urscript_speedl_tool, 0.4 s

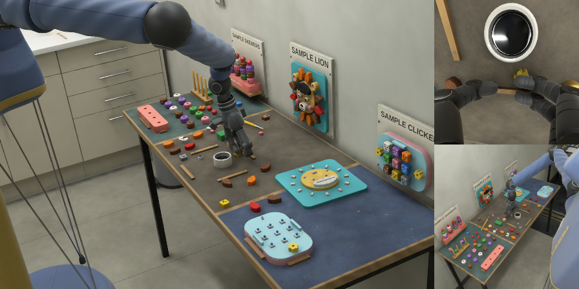R -11 915 1726, 21 98 -6, -36 13 92, 27, tips 0 -26 159, 15 22 159, -15 24 160. Base. Camera 1735, -5 45 89, 99 11 0

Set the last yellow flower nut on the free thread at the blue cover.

speedl(in_tool([0.026, 0.044, -0.012, 0.00, 0.00, 0.00]), a=5)
rq_move(204)
set_thumb([0.000, 0.000, 0.000])
set_index([0.000, 0.005, 0.001])
set_middle([0.000, 0.000, 0.000])
set_base([0.000, 0.000, 0.000])
